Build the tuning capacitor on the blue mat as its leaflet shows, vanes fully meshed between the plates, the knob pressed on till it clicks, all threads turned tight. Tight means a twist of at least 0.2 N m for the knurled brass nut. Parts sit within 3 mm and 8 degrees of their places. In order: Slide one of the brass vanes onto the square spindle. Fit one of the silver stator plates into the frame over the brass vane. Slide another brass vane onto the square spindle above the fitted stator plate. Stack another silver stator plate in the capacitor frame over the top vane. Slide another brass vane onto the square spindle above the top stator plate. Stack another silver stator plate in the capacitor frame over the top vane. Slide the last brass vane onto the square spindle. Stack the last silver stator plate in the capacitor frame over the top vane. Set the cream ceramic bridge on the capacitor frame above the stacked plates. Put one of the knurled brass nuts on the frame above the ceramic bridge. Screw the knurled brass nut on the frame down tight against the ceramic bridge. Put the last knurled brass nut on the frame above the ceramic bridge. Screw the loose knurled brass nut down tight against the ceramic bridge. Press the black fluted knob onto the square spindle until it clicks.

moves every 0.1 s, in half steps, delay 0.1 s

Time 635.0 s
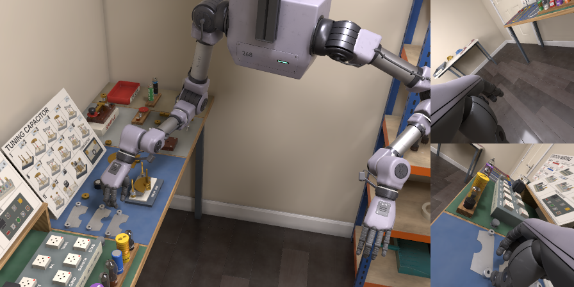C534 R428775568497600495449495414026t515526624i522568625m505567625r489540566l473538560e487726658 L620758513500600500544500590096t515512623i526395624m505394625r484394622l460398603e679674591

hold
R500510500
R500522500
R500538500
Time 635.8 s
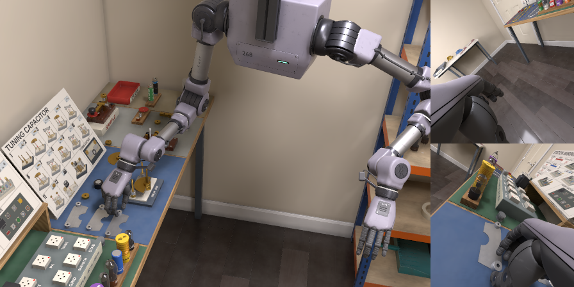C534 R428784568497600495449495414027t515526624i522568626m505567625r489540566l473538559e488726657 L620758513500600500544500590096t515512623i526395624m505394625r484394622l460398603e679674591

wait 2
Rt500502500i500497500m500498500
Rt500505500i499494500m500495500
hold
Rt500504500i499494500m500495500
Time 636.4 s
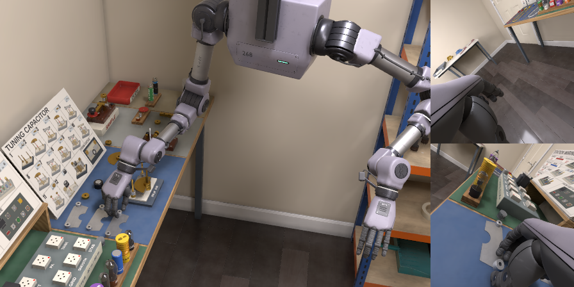C534 R428785568497600495449494414023t515527624i522565626m505566625r489540566l473538559e488726656 L620758513500600500544500590096t515512623i526395624m505394625r484394622l460398603e679674591

Rt500504500i499494500m500495500
Ri499494500m500495500
Rt500504500i499493499m500495500
R500502500500498500500t500499500i500499499m500495500
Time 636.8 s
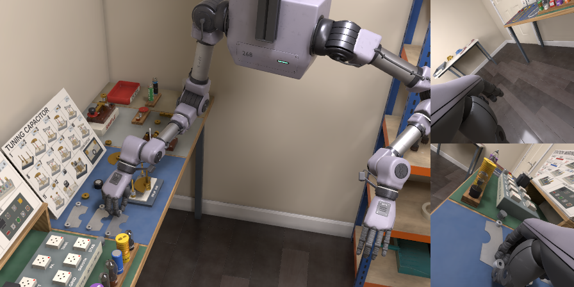C534 R428785568497600495449494414013t515531624i521559626m505559625r489540566l473538559e488726656 L620758513500600500544500590096t515512623i526395624m505394625r484394622l460398603e679674591

Rt501504499i500496499m500499499
Rt501510497i500495498m500498498r500500498l500500498
Rt501515496i499492498m500496497r500500497
Rl500500497
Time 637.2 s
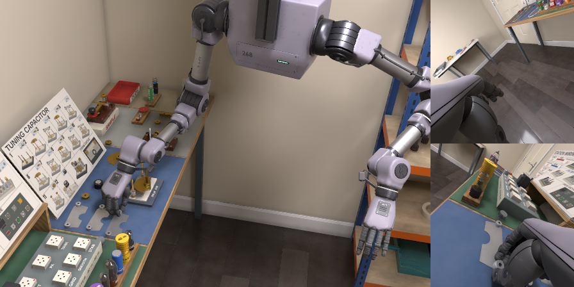C534 R428785568497600495449494414012t515531624i521557626m505558625r489540566l473538559e488726656 L620758513500600500544500590096t515512623i526395624m505394625r484394622l460398603e679674591

Ri499492497m500495498r500500497
Rr500500497l500500498
Rt502513496l500500498
Rr500500497l500500498
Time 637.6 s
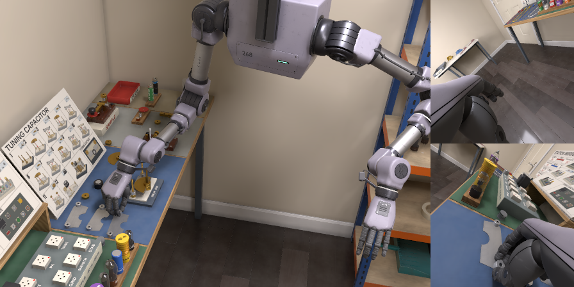C534 R428785568497600495449494414010t514532624i521557626m505558625r489540562l473538556e488726656 L620758513500600500544500590096t515512623i526395624m505394625r484394622l460398603e679674591

hold
R500498500m500494497r500501497l500501498
R500486500
R500466500498502500500
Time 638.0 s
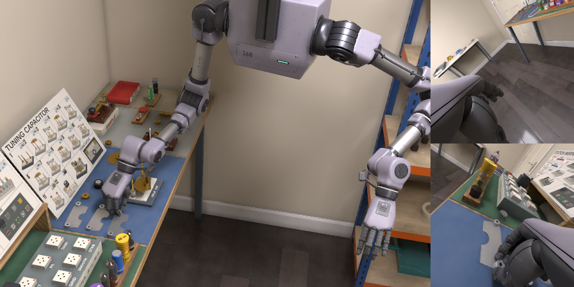C534 R428785568497600495449495414010t515532624i521557626m505558625r488541558l473538554e488726656 L620758513500600500544500590096t515512623i526395624m505394625r484394622l460398603e679674591

R500436500r500501498l500501498
R500412500498504500500
R500394502496504499500
R502396511497504497500
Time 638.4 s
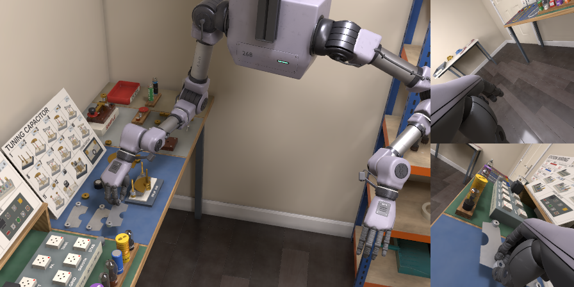C534 R428771568497600494447493415010t515532624i521557626m505558625r488542556l472539551e487725659 L620758513500600500544500590096t515512623i526395624m505394625r484394622l460398603e679674591

R513420542497504497500
R526452576498504498500
R535478600498504498500
R536492604497504497500
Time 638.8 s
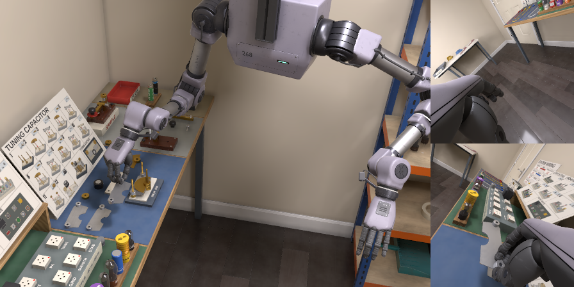C534 R432756579498600492445492417010t515532624i521557626m505558625r488542556l472539551e484723670 L620758513500600500544500590096t515512623i526395624m505394625r484394622l460398603e679674591

R536496604496504499500
R536498604496504499500
R537502602497504497500
R532506593497504497500
